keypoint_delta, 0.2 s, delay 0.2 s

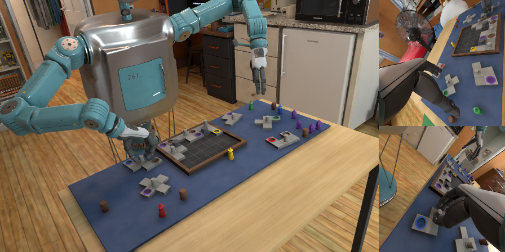R -212 524 790, 0 100 0, 88 0 48, 23, tips 15 28 124, 23 66 125, 7 66 125. L 216 424 1057, 0 100 0, 3 0 100, 96, tips 15 12 123, 21 -106 124, 4 -106 125. Base. Camera 1341, -5 48 88, 99 11 0

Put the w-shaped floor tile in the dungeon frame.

R500500500512499506488499493t500507500i500492500m500493500 L500500500t500500500i500500500m500500500
